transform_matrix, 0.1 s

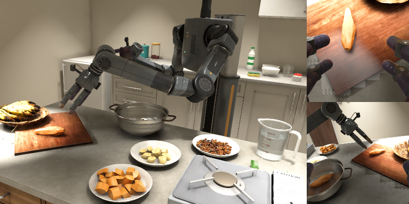R 538 -83 318, 63 77 -7, 76 -63 -15, 151, tips 22 -87 176, 22 87 176, -22 87 176, -22 -87 176. L 822 234 156, 51 -24 -82, -41 -91 1, 86, tips 22 53 176, 22 -52 176, -22 -52 176, -22 52 176. Camera 886 1346 516, -36 -89 -30, -93 36 5
right matrix: 0.161 0.760 0.630 0.538 -0.041 -0.633 0.773 -0.083 0.986 -0.150 -0.071 0.318; gripper: 0.151; thumb: 0.022 -0.087 0.176; index: 0.022 0.087 0.176; middle: -0.022 0.087 0.176; ring: -0.022 -0.087 0.176
left matrix: 0.751 -0.415 0.514 0.822 -0.335 -0.910 -0.244 0.234 0.569 0.011 -0.822 0.156; gripper: 0.086; thumb: 0.022 0.053 0.176; index: 0.022 -0.052 0.176; middle: -0.022 -0.052 0.176; ring: -0.022 0.052 0.176

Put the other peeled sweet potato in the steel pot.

right matrix: 0.160 0.761 0.629 0.538 -0.041 -0.632 0.774 -0.083 0.986 -0.150 -0.070 0.318
left matrix: 0.726 -0.445 0.525 0.868 -0.361 -0.896 -0.260 0.228 0.586 -0.001 -0.811 0.141; index: 0.022 -0.053 0.176; middle: -0.022 -0.053 0.176
